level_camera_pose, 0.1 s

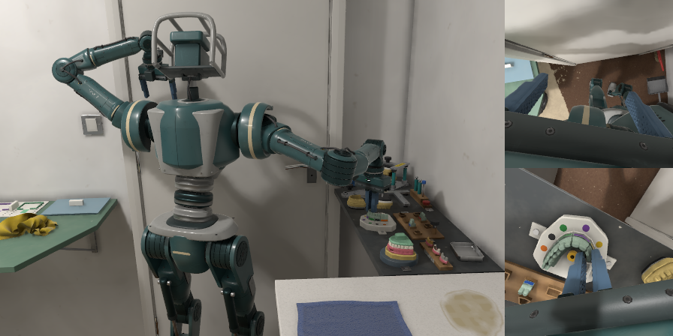R 385 578 1389, 0 100 0, -64 0 76, 10. L -351 209 1655, 5 95 31, 93 7 -36, 110. Base. Camera 632, -1 29 96, 100 3 0
R596645597500600500436500576010 L412552664505595531593507464110 B500500500

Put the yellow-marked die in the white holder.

R596645597500600500436500576025
